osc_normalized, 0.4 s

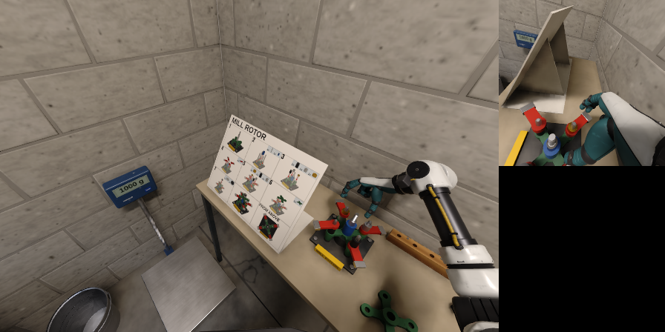R 487 -387 160, -16 34 -93, 92 38 -2, 83, tips 15 -3 124, 24 94 126, 6 97 125, -9 40 66, -22 39 60. Base. Camera 77 -9 696, 76 -3 -65, -4 -100 0

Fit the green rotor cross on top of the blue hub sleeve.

[-0.024, -0.063, 0.032, -0.056, -0.026, 0.055, -0.47, -0.003, 0.030, -0.001, -0.001, -0.016, 0.000, 0.000, -0.020, 0.000, 0.000, 0.000, 0.000, 0.000, 0.000, 0.000, 0.000, 0.000, 0.000]
